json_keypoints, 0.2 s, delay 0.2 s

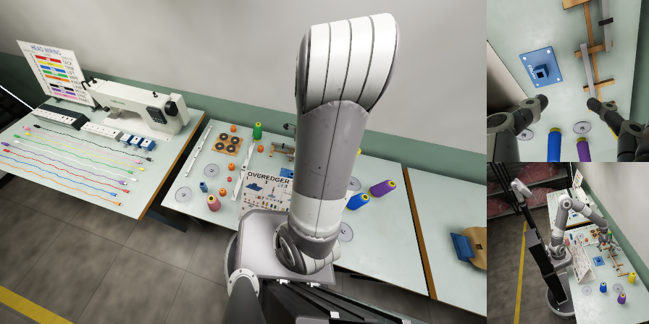R 492 -93 903, -3 -20 -98, 86 -50 8, 62, tips 0 -44 176, 30 124 157, 0 41 178, -30 124 157. Base. Camera 8 162 1568, 51 4 -86, 9 -100 0
{"arm": {"points": [495.5, -68.9, 1020.1, 456.9, -72.9, 899.3, 527.6, -113.7, 905.9], "thumb": [0.0, -44.0, 176.0], "index": [30.3, 124.5, 156.9], "middle": [0.0, 41.2, 177.9], "ring": [-30.3, 124.5, 156.9]}, "base": [0.0, 0.0, 0.000]}

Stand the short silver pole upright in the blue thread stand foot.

{"arm": {"points": [522.1, -53.5, 1004.5, 482.8, -44.3, 884.3, 528.2, -111.5, 892.0], "thumb": [0.0, -43.8, 176.0], "index": [30.3, 124.7, 156.7], "middle": [0.0, 41.0, 178.2], "ring": [-30.3, 124.7, 156.7]}, "base": [-0.1, 0.0, 0.000]}
